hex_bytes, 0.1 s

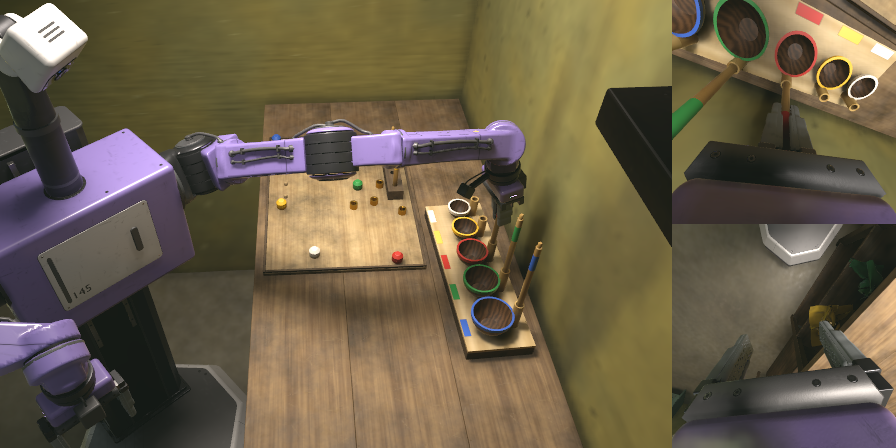R -373 876 442, 0 100 0, 73 0 68, 94. L 354 892 931, 19 98 5, -26 0 96, 11. Base. Camera 1058, 0 70 71, 100 0 0

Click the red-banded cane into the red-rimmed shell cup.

8008008008008008000007FA8027A77F1803807A36800800800
